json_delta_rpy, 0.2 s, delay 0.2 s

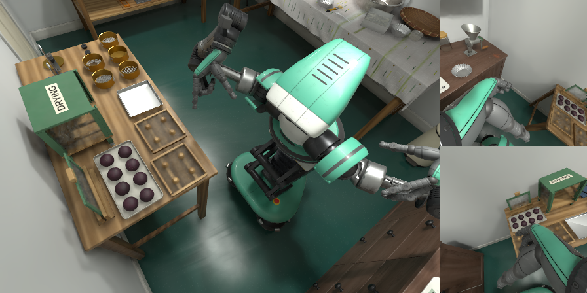R 456 -129 390, 14 73 -67, 83 -46 -33, 72, tips 15 -12 123, 16 105 124, 6 44 76, -10 40 70, -22 38 62. L 244 286 433, 46 -63 -63, -66 -72 24, 96, tips 15 12 123, 21 -106 124, 4 -106 125, -13 -107 122, -28 -104 102. Base. Camera 726 228 891, -34 -38 -86, -82 57 8

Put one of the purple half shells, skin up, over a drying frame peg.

{"right": {"position": {"x": 26.5, "y": -15.8, "z": -24.5}, "rotation": {"roll": -3.4, "pitch": 0.0, "yaw": -1.6}, "grip": 0.54, "thumb": {"thumb_x": 0.1, "thumb_y": 7.8, "thumb_z": 0.2}, "index": {"index_x": 0.5, "index_y": -6.9, "index_z": 0.3}}}
